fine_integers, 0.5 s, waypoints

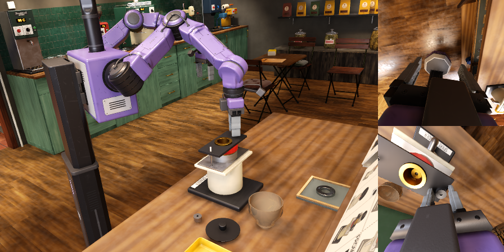R 330 -516 203, 0 0 -100, 47 88 0, 37. L 586 35 254, 0 0 -100, 0 -100 0, 94. Base. Camera -288 -1295 633, 46 81 -38, 85 -52 -8
33022,-51571,20315,7622,30477,59,3711,58586,3546,25377,-31414,0,4,9400,0,0,0

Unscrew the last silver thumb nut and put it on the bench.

32933,-51589,20294,7803,30434,59,11,58581,3541,25385,-31417,-1,-1,9400,1,2,3
